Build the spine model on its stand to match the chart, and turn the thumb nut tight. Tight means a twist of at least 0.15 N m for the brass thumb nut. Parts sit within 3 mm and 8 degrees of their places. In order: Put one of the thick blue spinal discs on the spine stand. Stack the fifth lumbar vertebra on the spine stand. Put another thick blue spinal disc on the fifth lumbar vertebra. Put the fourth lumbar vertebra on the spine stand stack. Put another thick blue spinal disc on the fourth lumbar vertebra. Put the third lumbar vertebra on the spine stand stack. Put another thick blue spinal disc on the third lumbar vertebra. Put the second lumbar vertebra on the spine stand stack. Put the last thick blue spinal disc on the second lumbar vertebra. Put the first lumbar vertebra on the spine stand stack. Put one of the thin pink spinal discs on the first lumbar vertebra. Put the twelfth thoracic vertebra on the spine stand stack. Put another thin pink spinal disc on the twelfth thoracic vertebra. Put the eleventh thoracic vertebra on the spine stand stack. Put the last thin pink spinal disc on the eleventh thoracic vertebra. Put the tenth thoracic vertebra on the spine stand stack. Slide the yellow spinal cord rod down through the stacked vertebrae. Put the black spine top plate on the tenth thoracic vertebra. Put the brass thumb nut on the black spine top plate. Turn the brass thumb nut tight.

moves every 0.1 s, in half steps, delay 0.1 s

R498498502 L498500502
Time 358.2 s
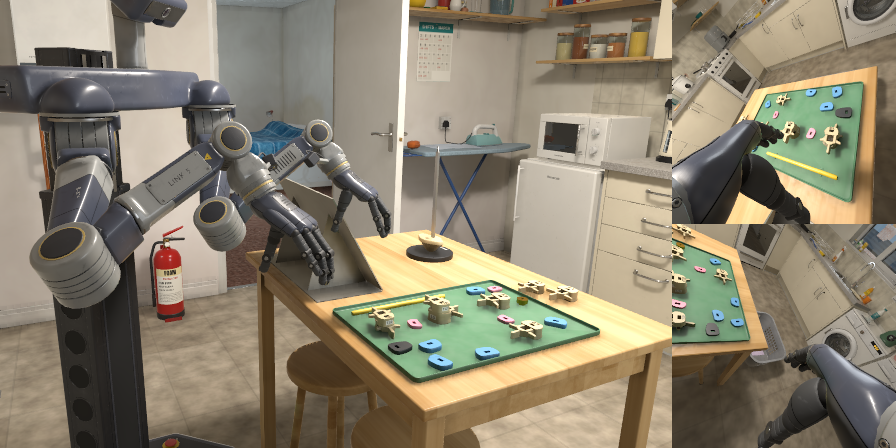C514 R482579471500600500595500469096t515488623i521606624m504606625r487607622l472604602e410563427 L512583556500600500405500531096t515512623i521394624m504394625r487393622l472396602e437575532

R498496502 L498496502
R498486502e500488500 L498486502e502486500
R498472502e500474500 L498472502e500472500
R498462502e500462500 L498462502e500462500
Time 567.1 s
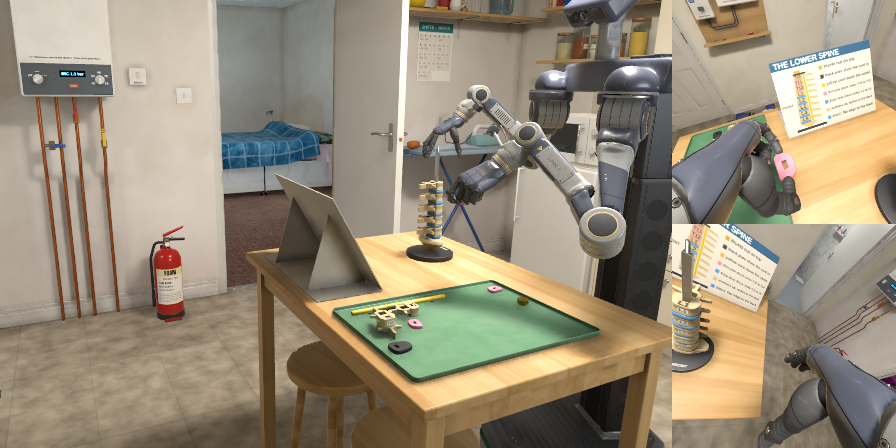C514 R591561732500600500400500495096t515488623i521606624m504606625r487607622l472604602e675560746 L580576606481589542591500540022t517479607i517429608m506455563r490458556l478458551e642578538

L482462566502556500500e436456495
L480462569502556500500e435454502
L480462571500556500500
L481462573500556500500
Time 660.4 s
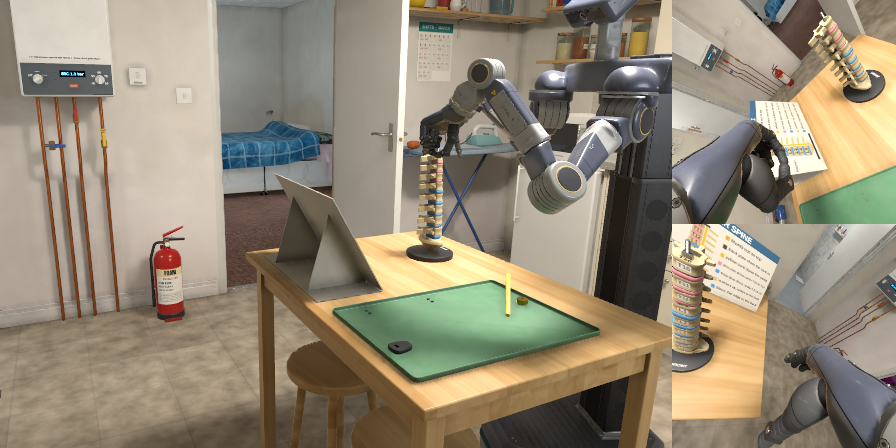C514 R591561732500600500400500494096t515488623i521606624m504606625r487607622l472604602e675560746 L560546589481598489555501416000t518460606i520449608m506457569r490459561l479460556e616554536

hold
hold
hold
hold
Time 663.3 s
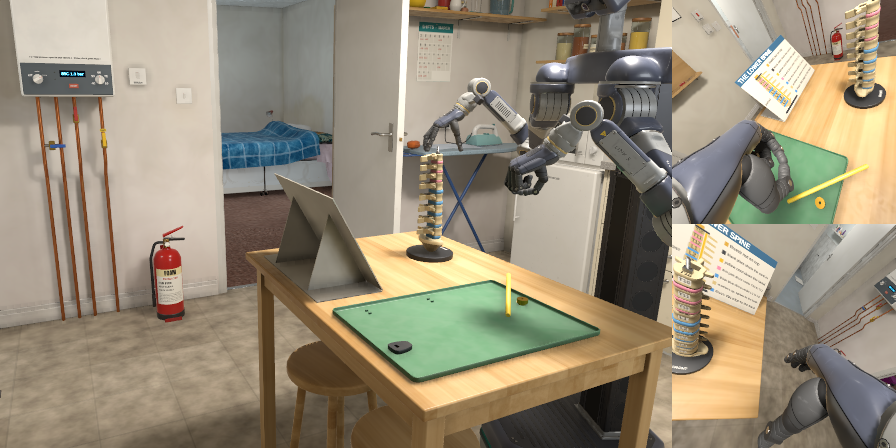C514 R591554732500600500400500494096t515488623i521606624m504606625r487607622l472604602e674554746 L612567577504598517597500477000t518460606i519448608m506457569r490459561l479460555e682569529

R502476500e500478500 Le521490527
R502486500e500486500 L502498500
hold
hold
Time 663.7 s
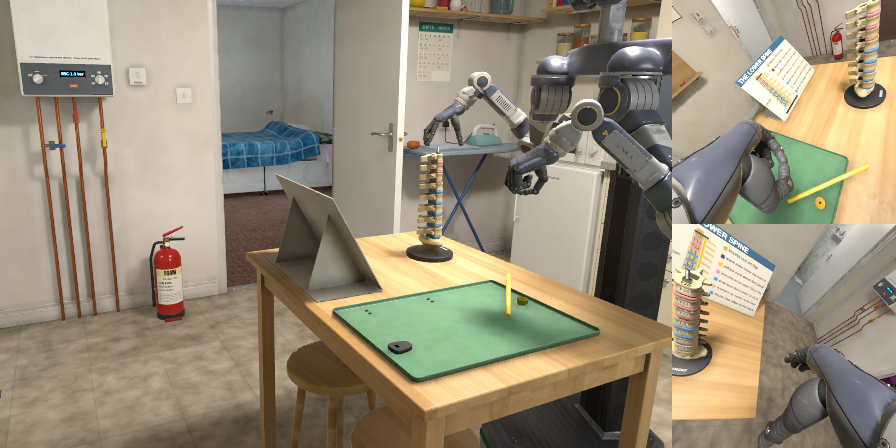C514 R591550732500600500400500494096t515488623i521606624m504606625r487607622l472604602e674549746 L611567577504598517597500477000t518460606i519448608m506457569r490459561l479460555e687568535

R502498498
R502490498e500490500 L502492500e500490500
R502474500e500476500 L502476500e502474500
R502462500e500464500 L502462498e500462500
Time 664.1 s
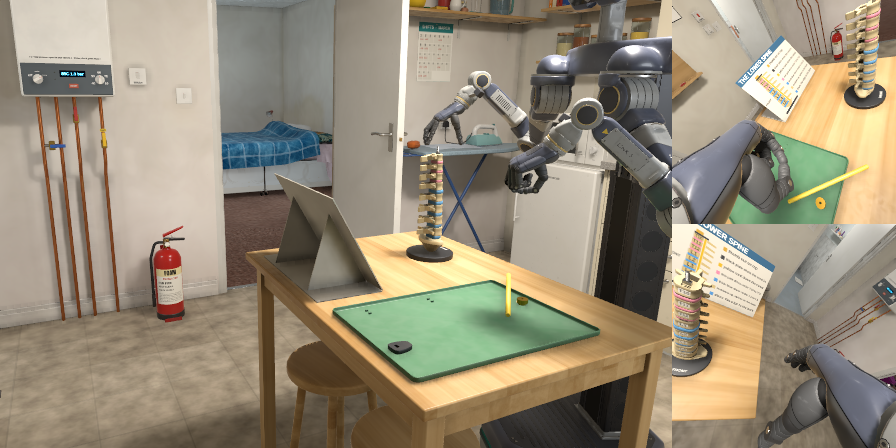C514 R591549732500600500400500494096t515488623i521606624m504606625r487607622l472604602e674548746 L611565577504599517597500477000t518460606i519448608m506457569r490459561l479460555e687567535

R504458499e500460500 L502458498e498460500
R504462499e502464498 L502464500e503462504
R502476500e502478498 L502478500e503476504
hold
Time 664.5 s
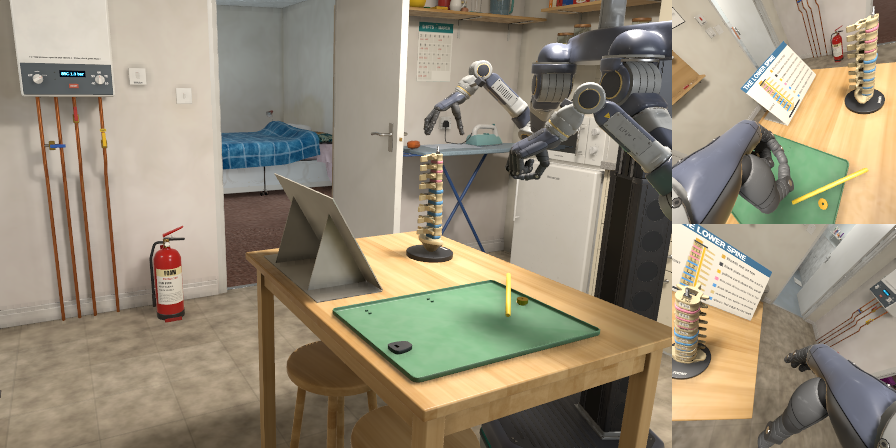C514 R591540732500600500400500494096t515488623i521606624m504606625r487607622l472604602e674540746 L611557577504599517597500477000t518460606i519448608m506457569r490459561l479460555e687558535

hold
L499508494e482548566
L498518490t500502500i500498500m500500501r500500501l500500501e462584637
L496520491498500502500t500508500i499490500m500500502r500500502l500500502e447578664
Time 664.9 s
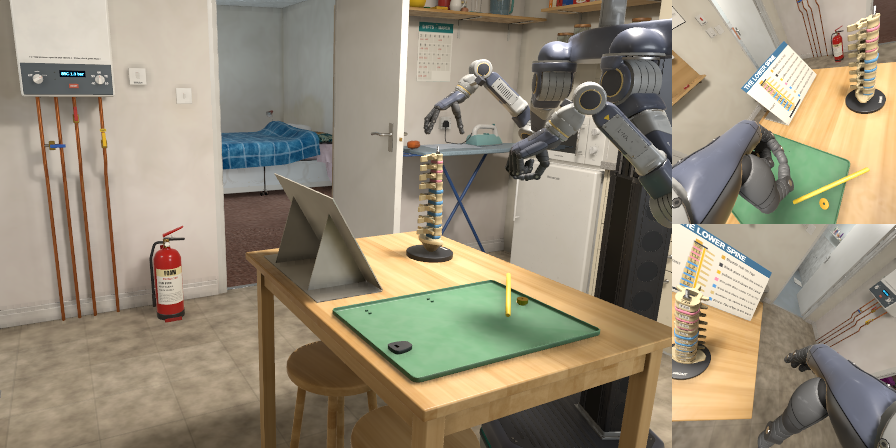C514 R591540732500600500400500495096t515488623i521606624m504606625r487607622l472604602e674539746 L611558576503598517597501477000t518460606i519448608m506457569r490459561l479460555e686562541

L499522492t500511501i498486500r500501505l500500503e437552670
L499532492t500511502i498488500m500500502l500500502e436522672
L498538488t500506501m500500502r500500502l500500502e450502647
L499542486498502498500t500503499m500500504r500500501e474488602
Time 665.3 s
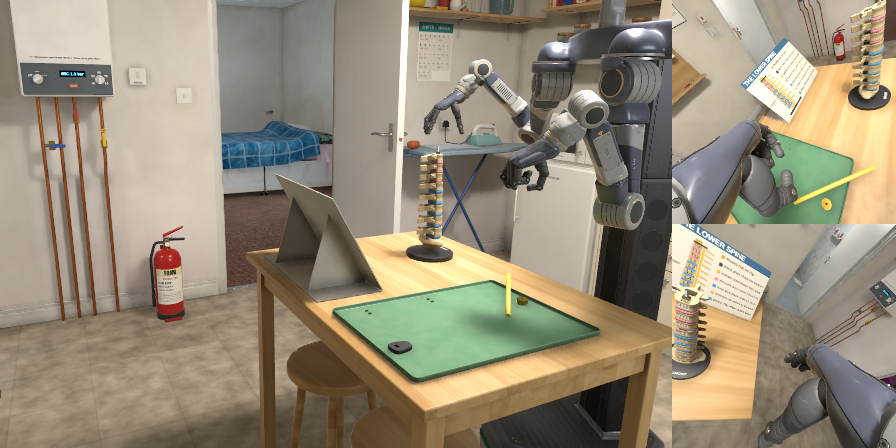C514 R591540733500600500400500494096t515488623i521606624m504606625r487607622l472604602e674539746 L610564574502599517597501477011t517471607i517435608m507457571r490460566l478460558e673574579

L499544484l500501501e492486569
L494554477496502501500e502486555
L488580468494502501500e513486547
L487602460494502501500l501500501e513488540
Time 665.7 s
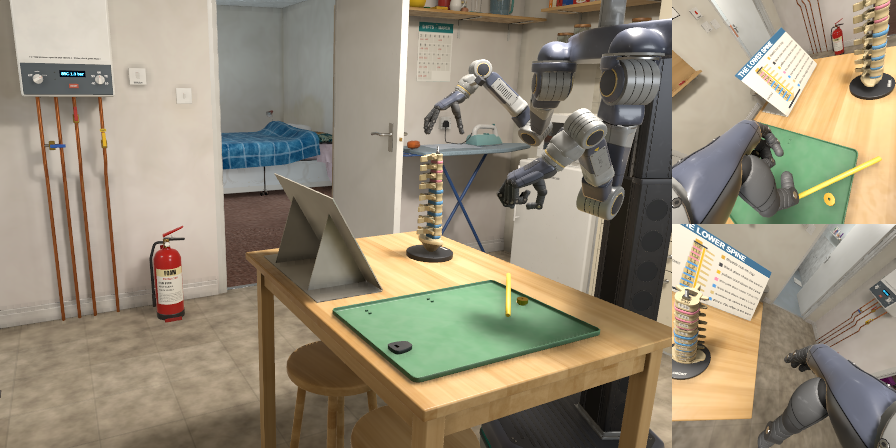C514 R591540732500600500400500494096t515488623i521606624m504606625r487607622l472604602e674539746 L608576570503599515597500476013t518473606i517434608m507457574r490460566l478461559e669571598

L486608458494502501500e505490528
L484608458492502501500e499494514
L484608458492502503500e496500503
L487604460494502503500e495504493
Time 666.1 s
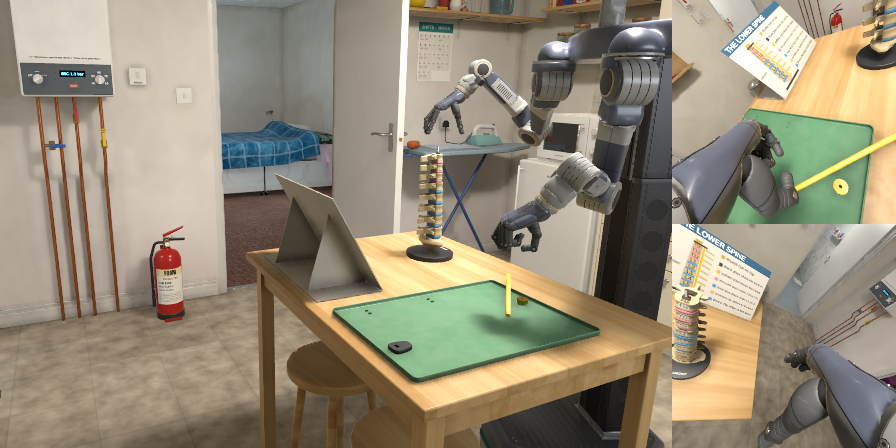C514 R591540733500600500400500494096t515488623i521606624m504606625r487607622l472604602e674539746 L605601561503599510596499474013t518473606i517434608m507457574r490460566l479461560e671570604

L490594465494502503500
L491580475
L496558487
L499534494498500500500
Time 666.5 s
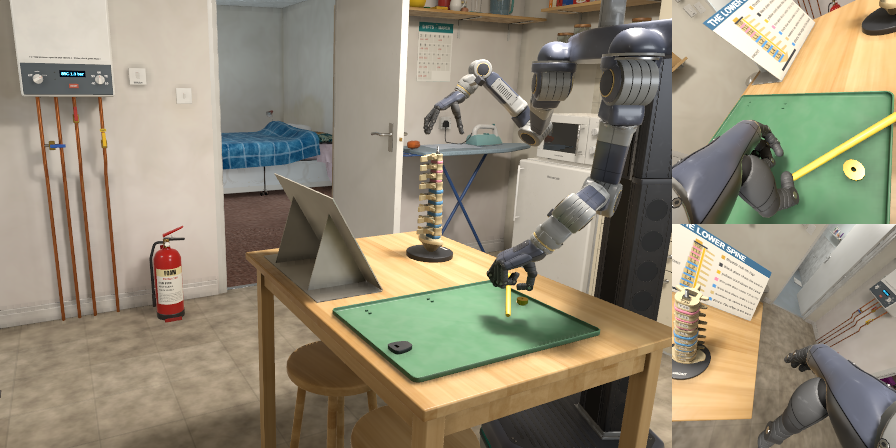C514 R591540732500600500400500494096t515488623i521606624m504606625r487607622l472604602e674539746 L602621555502600508596500472013t518473606i517434608m507457574r490460566l479461560e670571601

L502514498
hold
hold
hold
L500516498498500502500
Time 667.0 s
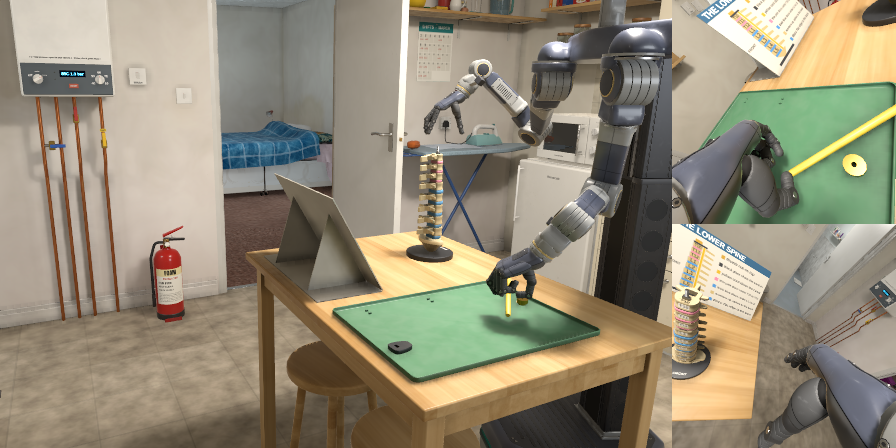C514 R591540733500600500400500494096t515488623i521606624m504606625r487607622l472604602e674539746 L602624554502600507596500472013t518473606i517434608m507457574r490460566l479461560e670571601

L499536496
L499542496
L501538496498500500500
L502528498
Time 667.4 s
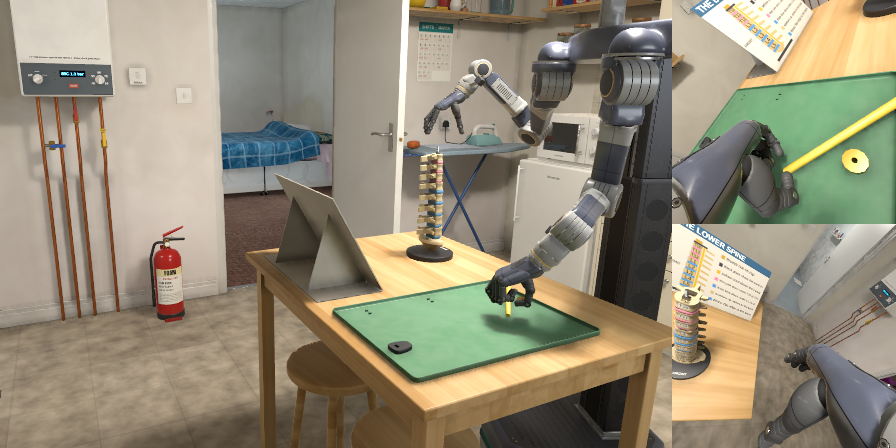C514 R591540733500600500400500494096t515488623i521606624m504606625r487607622l472604602e674539746 L602630554502600507596500472013t518473606i517434608m507457574r490460566l479461560e670571600

L502516500
L502506500
hold
L502500498
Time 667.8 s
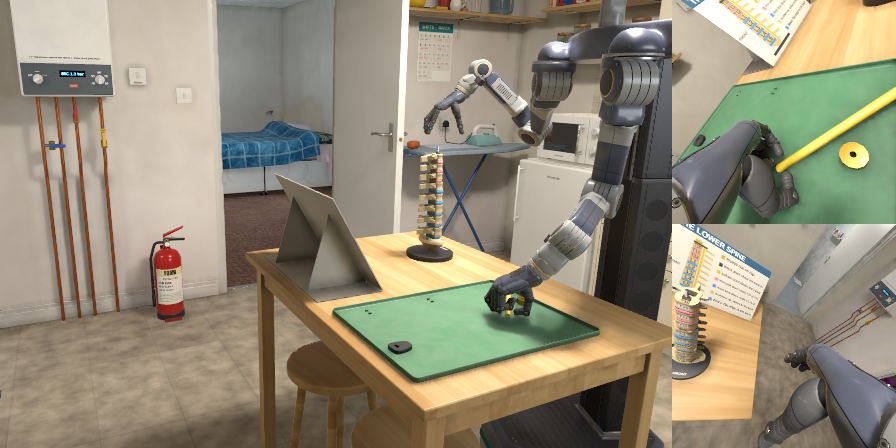C514 R591540732500600500400500494096t515488623i521606624m504606625r487607622l472604602e674539746 L602635554502600506596500472013t518473606i517434608m507457574r490460566l479461560e671571600

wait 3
Lt500496500i501505500
hold
Li501505500
Lt500497500i500505500
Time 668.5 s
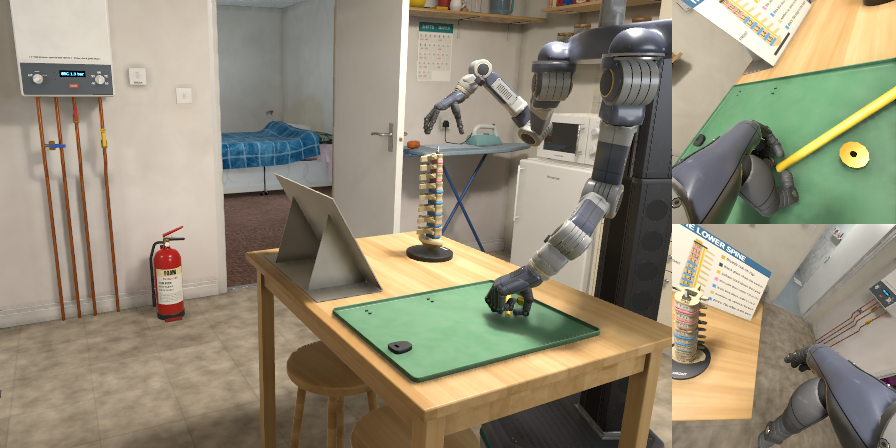C514 R591540732500600500400500494096t515488623i521606624m504606625r487607622l472604602e674539746 L602635554502600506596500472009t518471606i518437608m507457574r490460566l479461560e671571599

Li500505500
Lt500498500i500505500
Lt500497500i501505500
Lt500497500i501505500
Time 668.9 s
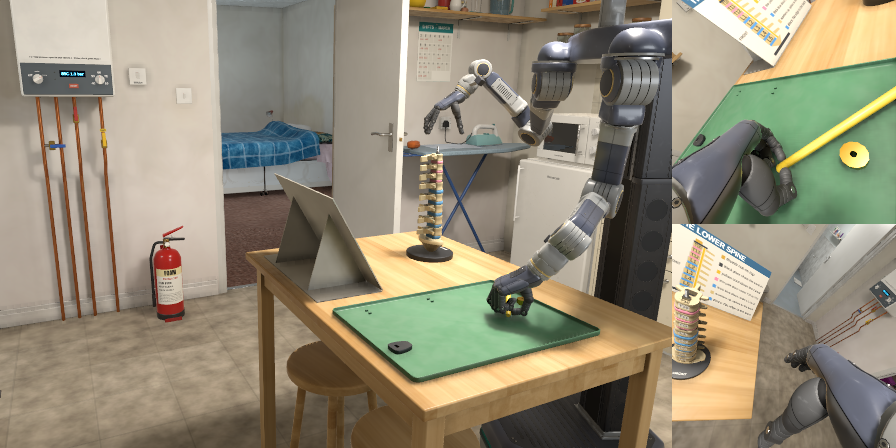C514 R591540732500600500400500494096t515488623i521606624m504606625r487607622l472604602e674539746 L602635554502600506596500472003t518467606i518443608m507457574r490460566l479461560e671571599

Lt500501500i500501499
Lt500498499i500503498m500500499r500500499l500500499
Lt501495497i501505496m500500497r500500497l500500497
Lt501493497i501506497
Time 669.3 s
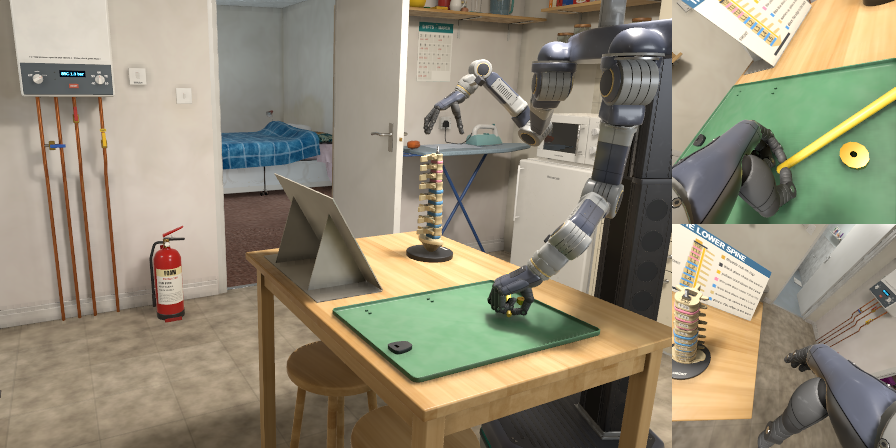C514 R591540733500600500400500494096t515488623i521606624m504606625r487607622l472604602e674539746 L602635554502600506596500472002t517467606i519444608m507457574r490460566l479461560e671571599

L502490500502500500500i501506496m500500497r500500497
L502472500504500499500t500493496i501508496m500500497r500500497l501500498e494498503
L502452498508500499500m500500497r500500497l501499498
L502434498515500495500m500500497r500500497l501499498
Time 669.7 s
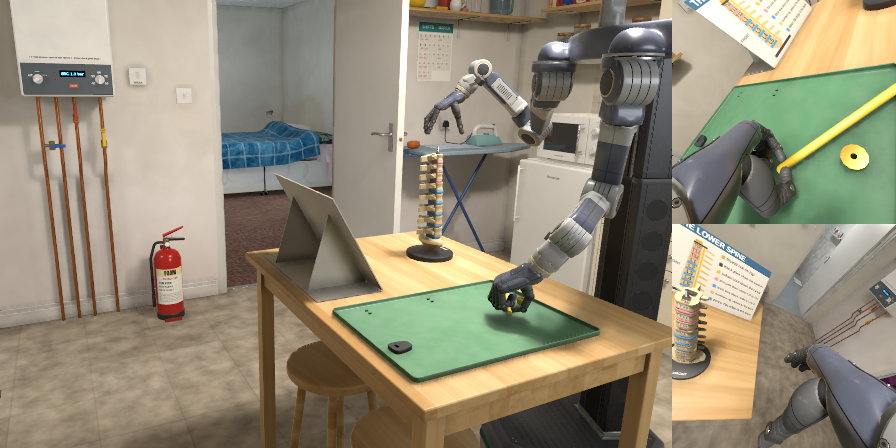C514 R591540732500600500400500494096t515488623i521606624m504606625r487607622l472604602e674539746 L602632554502600507596500472001t518466607i519444608m507457571r490460562l479460557e670571600

L502420500523500494500m500500497r500500497l500500498
L502410502529500493500
L503408506529500493500m500500497r500499497l500500498
L501406508527500493500
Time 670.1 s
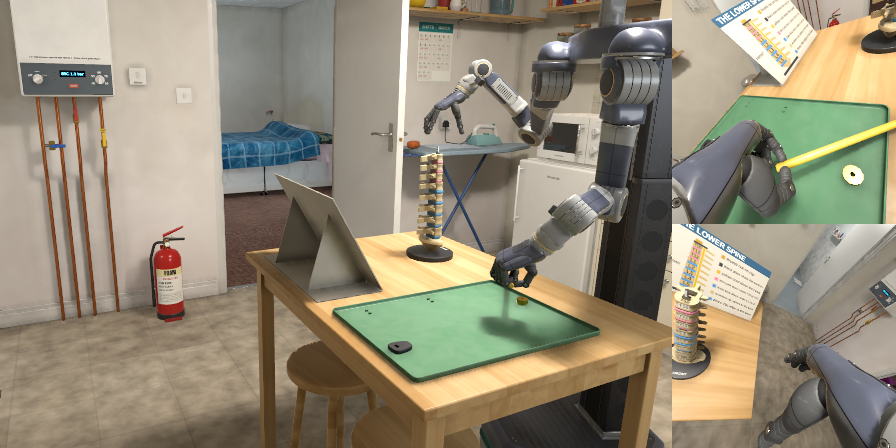C514 R591540733500600500400500494096t515488623i521606624m504606625r487607622l472604602e674539746 L602615554506597522596500473000t517466606i518444608m507457567r491460559l479460554e671573591

L500406512519500494500
L501408518509500496500m500499498r499499499l500499498
L502408524
L500408524500502500500
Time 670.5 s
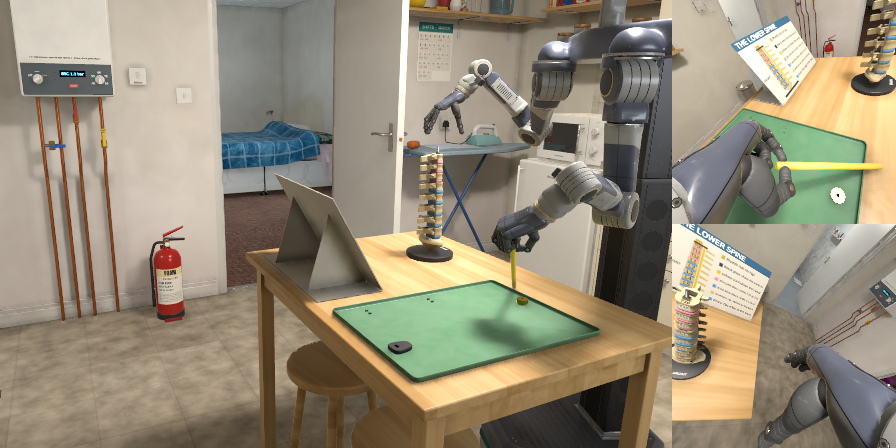C514 R591540732500600500400500494096t515488623i521606624m504606625r487607622l472604602e674539746 L602594558510593535596500473001t517466606i518444609m507456565r490459557l479459552e671574580

L499408529498504502500m500499499r500498499
L500410533496506503500e498494433
L498410535492510503500
L496412535492510503500
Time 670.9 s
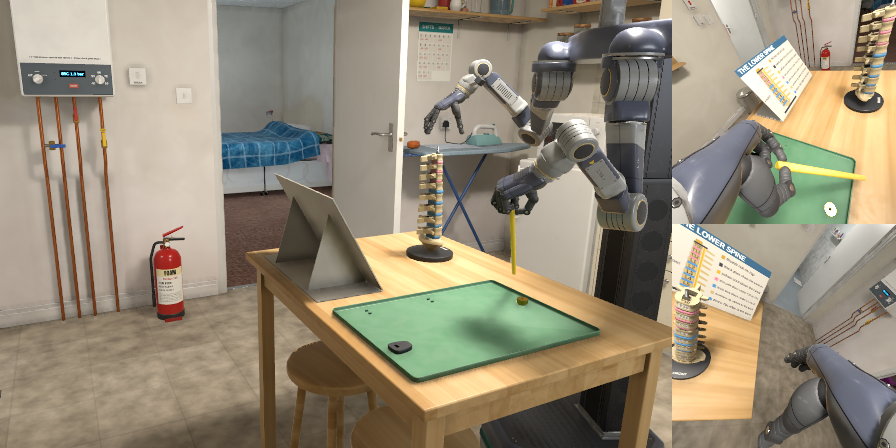C514 R591540732500600500400500494096t515488623i521606624m504606625r487607622l472604602e674539746 L602573565510594532595500470001t517466606i518444609m507455563r490457556l478459551e671573569

L495412540493512505500e467470396
L494412544491512506500e461450377
L494414546491512506500e453426366
L492416548491514506500e442402370
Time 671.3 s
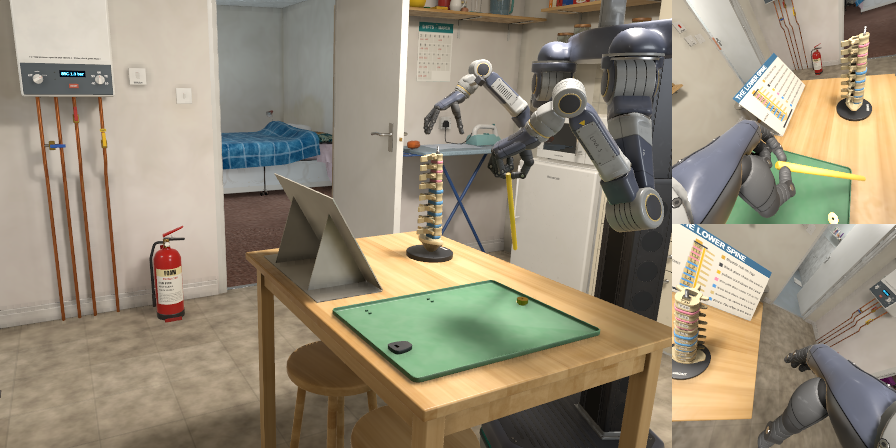C514 R591540732500600500400500494096t515488623i521606624m504606625r487607622l472604602e674539746 L600553573509597524592501461001t517466606i518444609m507455563r490457556l478459551e664566544

L491418552491514508500e430382385
L490420555489514508500e416378416
L490422555489514508500e400388455
R502500500 L486424557489514508500e394398487
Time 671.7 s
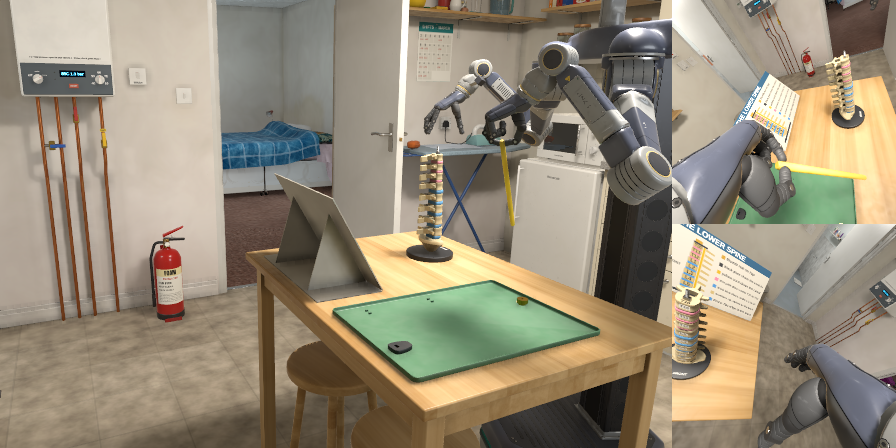C514 R591540732500600500400500494096t515488623i521606624m504606625r487607622l472604602e674539746 L598536585507599514587501451001t517466606i518444609m507455563r490457556l478459551e648541519

L487426561489516508500e396402507
L485426564490516510500e411388514
L485428564490516510500e428384517
L485432564490516510500e433398535
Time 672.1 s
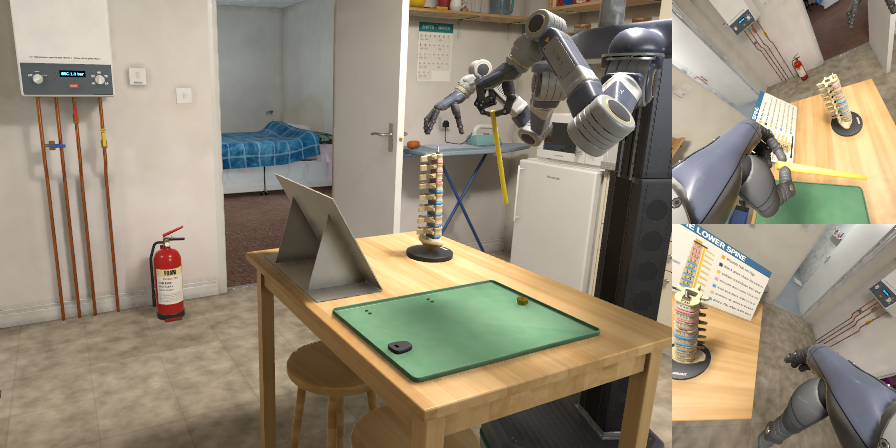C514 R591540732500600500400500495096t515488623i521606624m504606625r487607622l472604602e674539746 L594519598501600504581501441001t517466606i518444609m507455563r490457556l478459551e625516519

L484434566490516512500e434414551
L482436568490516512500e442418563
L482440570490516512500e451426566
L483442572492516512500t501494497i502509494l500499500e460434568
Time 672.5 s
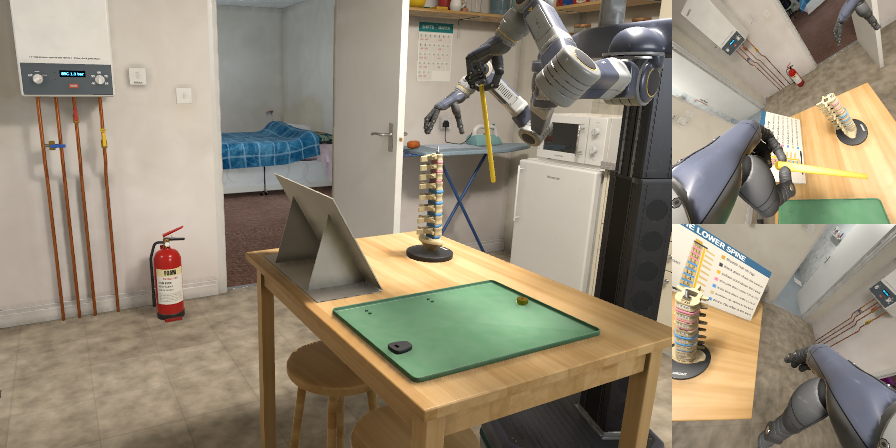C514 R591540732500600500400500495096t515488623i521606624m504606625r487607622l472604602e675539745 L589504613493600496572502431001t517466606i518444609m507455563r490457556l478459551e611494530

L481444575492516512500
L479448575492514512500
L477452575492514514500
L477456577494514513500e478468581
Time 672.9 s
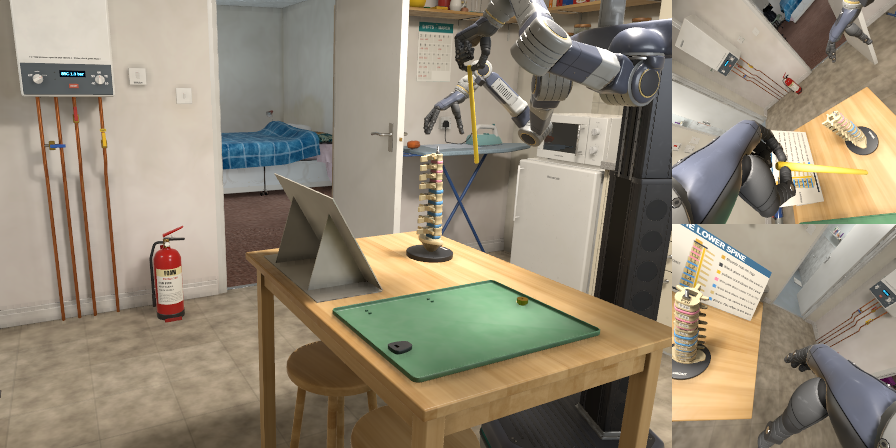C514 R591540732500600500400500494096t515488623i521606624m504606625r487607622l472604602e675539746 L584492630484598490563502423002t518466606i518444609m507455563r490457556l478458551e602480547

L478460579494514511500e482472582
L476464582494514511500e484482590
L477470584496512513500e486492592
L477480586498512511500e493496587
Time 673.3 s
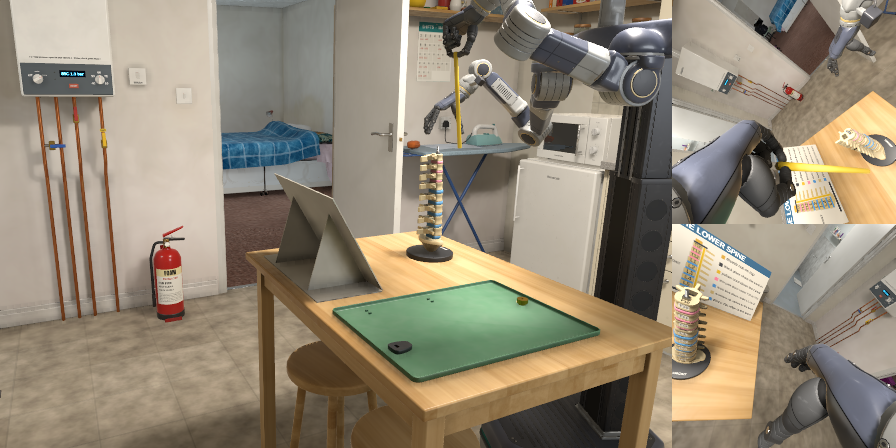C514 R591540732500600500400500494096t515488623i521606624m504606625r487607622l472604602e674539746 L578483648475596486554503416002t518466606i518444609m507455563r490457556l478458551e598473566

L480486581497510509500e495506586
L482494570497508509500e500506577
L486500555497506509500
L491502538499504506500
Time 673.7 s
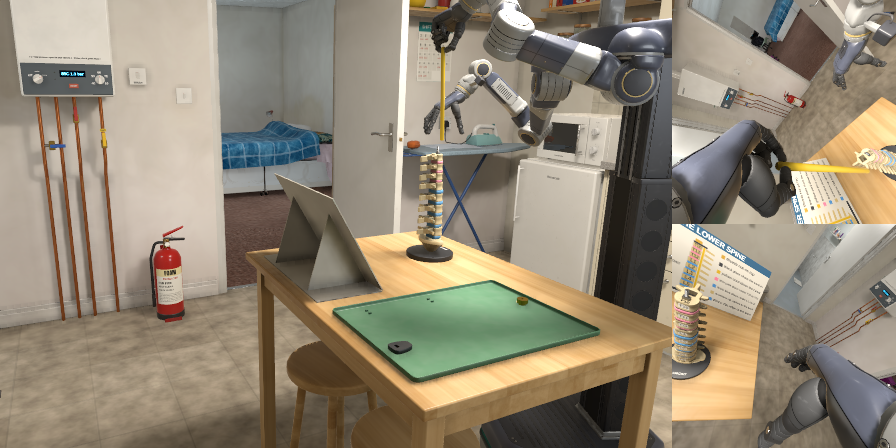C514 R591540733500600500400500494096t515488623i521606624m504606625r487607622l472604602e674539746 L572480666467593486548503412002t518466606i518444609m507455563r490457556l478458551e597473585

L496502521
L501500506
hold
hold
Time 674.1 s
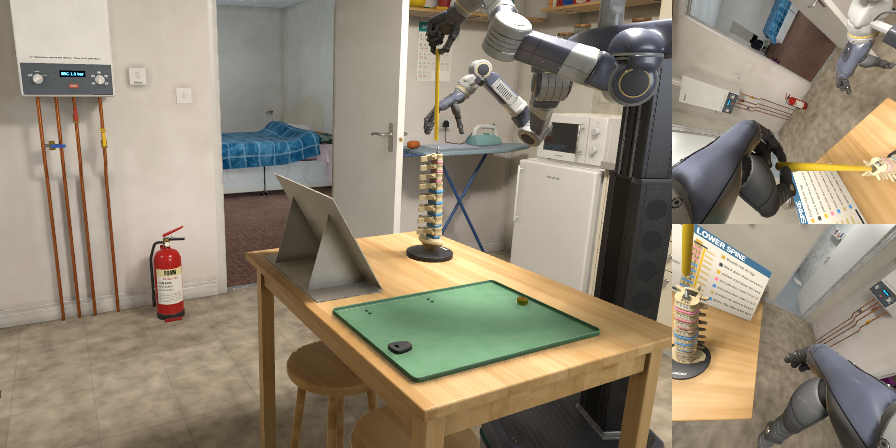C514 R591540732500600500400500494096t515488623i521606624m504606625r487607622l472604602e674539746 L570480673465592486546504411002t518466606i518444609m507455563r490457556l478458551e598473590

hold
hold
L504500497500502500500
hold
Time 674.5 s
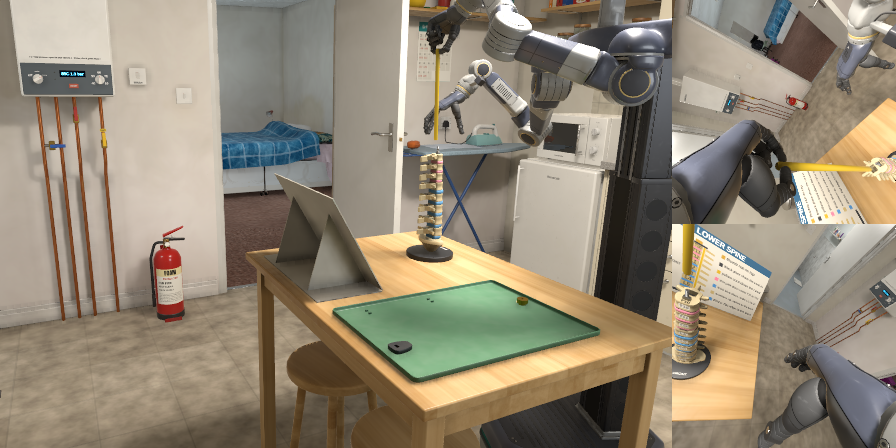C514 R591540732500600500400500494096t515488623i521606624m504606625r487607622l472604602e674539746 L570480673465592486546504411002t518466606i518444609m507455563r490457556l478458551e598473590

hold
hold
L504510499501500504500
L503522504499500506500
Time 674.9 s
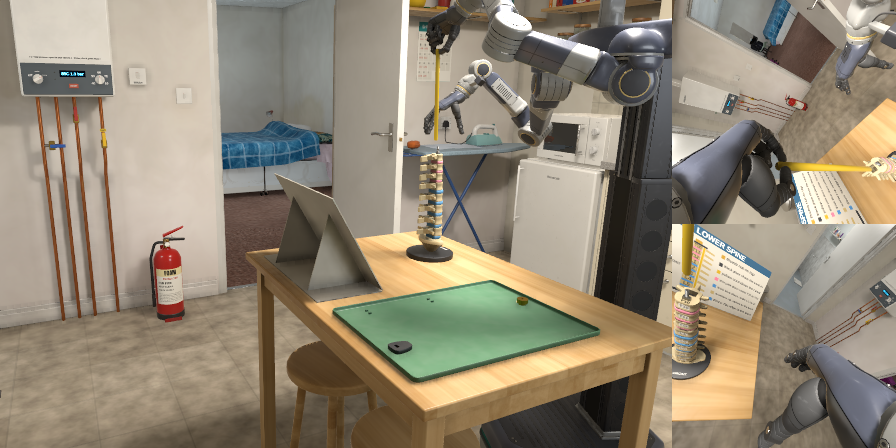C514 R591540732500600500400500494096t515488623i521606624m504606625r487607622l472604602e674539746 L570480673465592486545504411002t518466606i518444609m507455563r490457556l478458551e598473590

L500532502499500506500
L504536499
L504530497
L504520497
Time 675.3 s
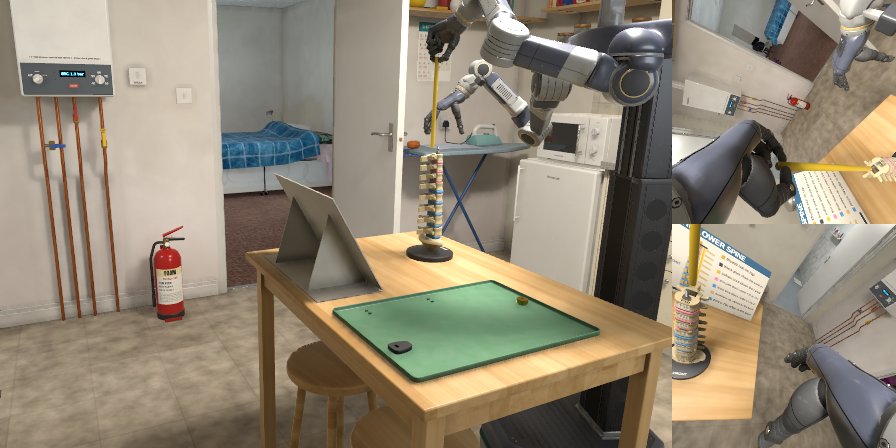C514 R591540732500600500400500494096t515488623i521606624m504606625r487607622l472604602e674539746 L570487673461591486545505411002t518466606i518444609m507455563r490457556l478458551e597477588

hold
hold
L504498497
hold
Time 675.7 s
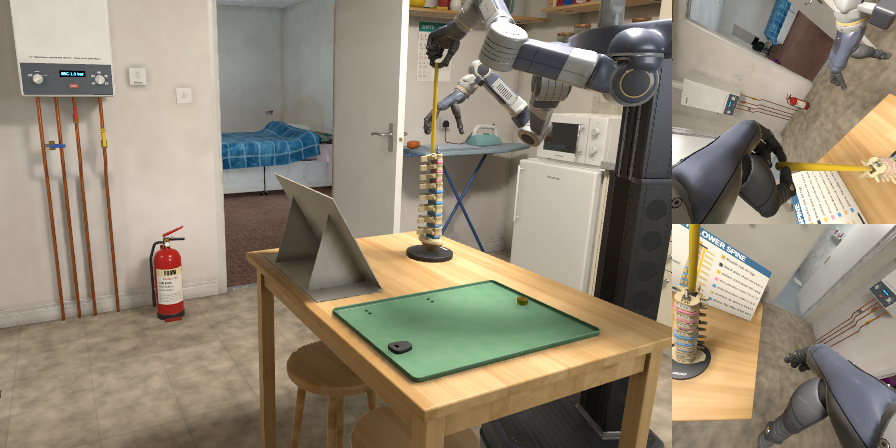C514 R591540732500600500400500494096t515488623i521606624m504606625r487607622l472604602e674539746 L570490673461591486545505411002t518466606i518444609m507455563r490457556l478458551e596479588

hold
L502500498
L500502498
L502508498
L504512497
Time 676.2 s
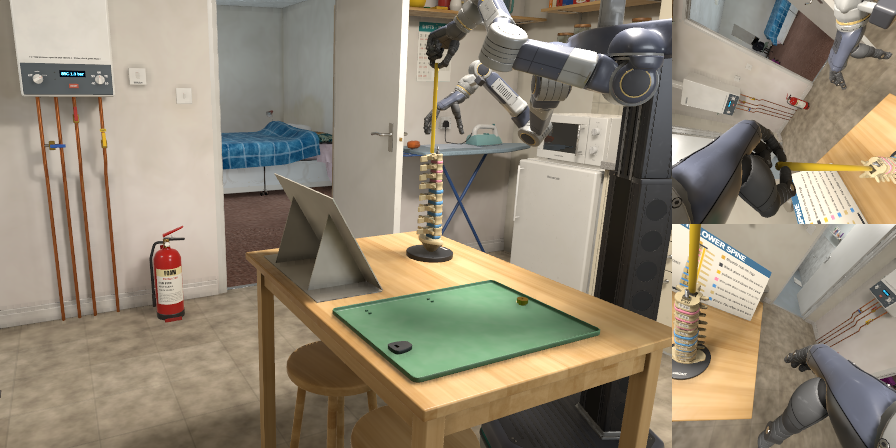C514 R591540732500600500400500494096t515488623i521606624m504606625r487607622l472604602e674539746 L570490673461591486545505411002t518466606i518444609m507455563r490457556l478458551e596479588

L504512497
L502512498
hold
L504502497
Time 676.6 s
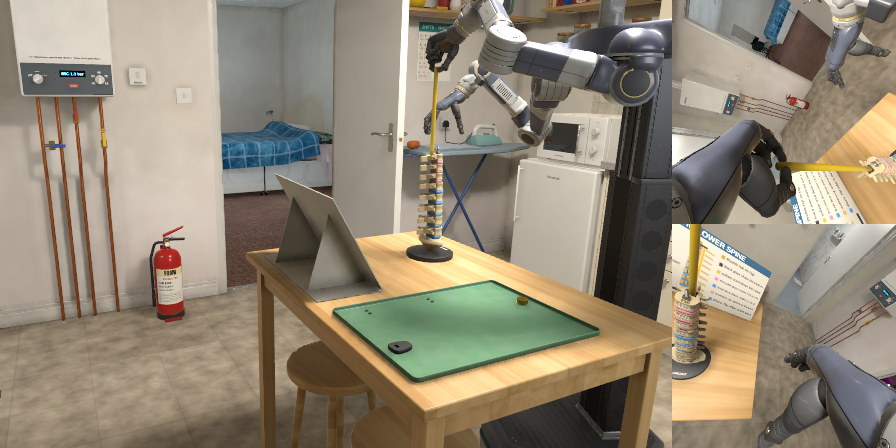C514 R591540732500600500400500494096t515488623i521606624m504606625r487607622l472604602e674539746 L570493673461591486545505411002t518466606i518444609m507455563r490457556l478458551e595481587

hold
L504498497
L504502497
L504522497e497506496
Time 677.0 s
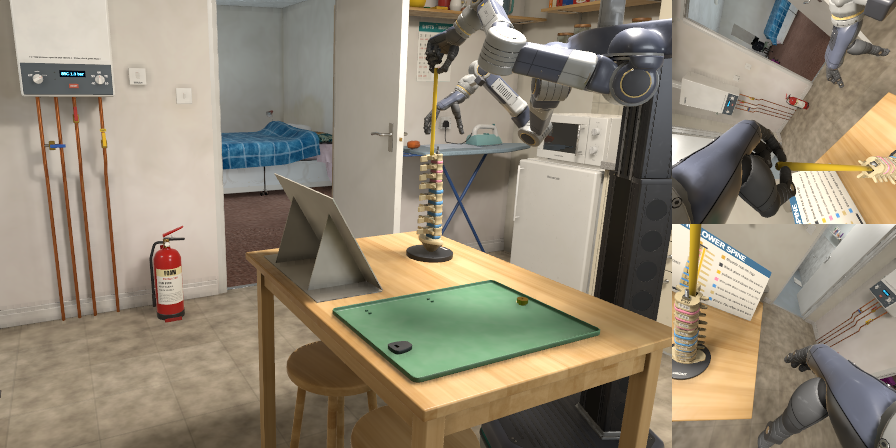C514 R591540732500600500400500494096t515488623i521606624m504606625r487607622l472604602e674539746 L570494673461591486545505411002t518466606i518444609m507455563r490457556l478458551e595482587

L502548498e494520491
L502568498e492534489
L502578498
L504586497
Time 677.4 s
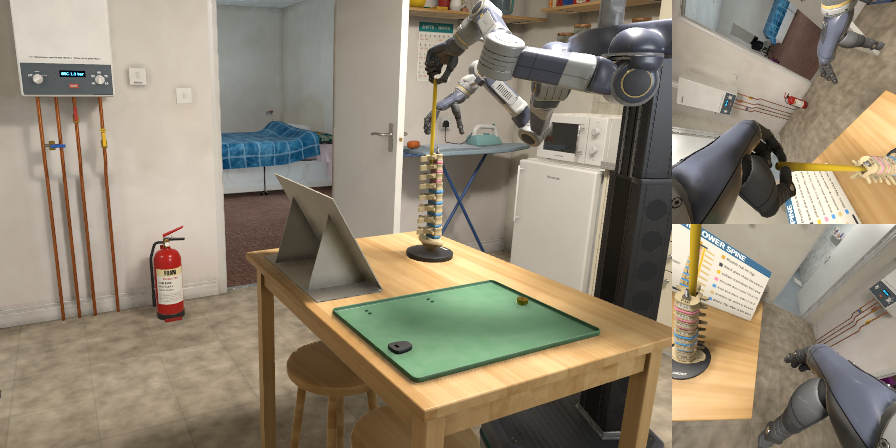C514 R591540732500600500400500494096t515488623i521606624m504606625r487607622l472604602e674539746 L570503674461591486545505411002t518466606i518444609m507455563r490457556l478458551e594486585

L504592497
L504594497e496550491
L502594498e499542492
L502592498
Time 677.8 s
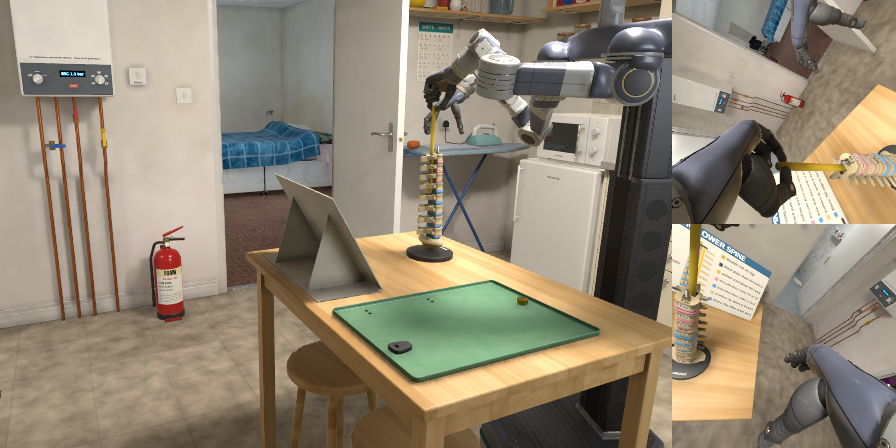C514 R591540732500600500400500494096t515488623i521606624m504606625r487607622l472604602e675539745 L570524674461591486545505411002t518466606i518444609m507455563r490457556l478458551e593497582

L502590498
L504580497
L504570497e505536495
L504552497e504520501
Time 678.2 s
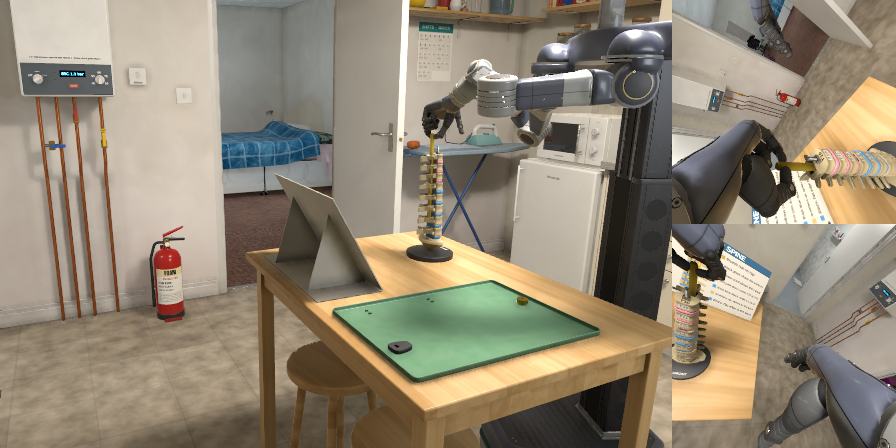C514 R591540732500600500400500494096t515488623i521606624m504606625r487607622l472604602e674539746 L570544674461591486545505411002t518466606i518444609m507455563r490457556l478458551e593508580

L502536498
L502524498
L502512498t500494498i502509494
L502504498
